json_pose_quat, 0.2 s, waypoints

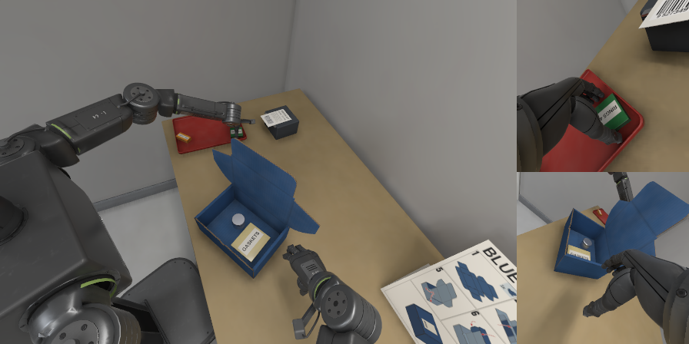R 402 -321 981, 2 7 -100, 35 94 7, 74, tips 13 -4 104, 18 83 106, 4 83 105, -11 83 102, -23 82 89. L 682 273 836, 0 1 -100, -57 -82 -1, 70, tips 13 2 104, 18 -81 106, 3 -81 105, -10 -81 102, -23 -81 89. Base. Camera 242 -348 1571, 40 42 -81, 75 -66 2
{"right": {"position": [0.402, -0.321, 0.981], "rotation": [0.001, 0.176, 0.984, 0.037], "gripper": 0.074, "thumb": [0.013, -0.004, 0.104], "index": [0.018, 0.083, 0.106], "middle": [0.004, 0.083, 0.105], "ring": [-0.011, 0.083, 0.102], "little": [-0.023, 0.082, 0.089]}, "left": {"position": [0.682, 0.273, 0.836], "rotation": [0.003, -0.953, 0.301, 0.000], "gripper": 0.070, "thumb": [0.013, 0.002, 0.104], "index": [0.018, -0.081, 0.106], "middle": [0.003, -0.081, 0.105], "ring": [-0.010, -0.081, 0.102], "little": [-0.023, -0.081, 0.089]}, "base": [0.000, 0.000, 0.000]}

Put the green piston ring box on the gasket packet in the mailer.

{"right": {"position": [0.403, -0.321, 0.981], "rotation": [0.002, 0.176, 0.984, 0.036], "ring": [-0.011, 0.082, 0.102], "little": [-0.024, 0.083, 0.088]}, "left": {"position": [0.682, 0.272, 0.835], "rotation": [0.002, -0.953, 0.302, 0.000], "gripper": 0.065, "thumb": [0.013, -0.003, 0.104], "index": [0.018, -0.077, 0.106], "middle": [0.003, -0.076, 0.105], "ring": [-0.010, -0.077, 0.102], "little": [-0.023, -0.077, 0.091]}}
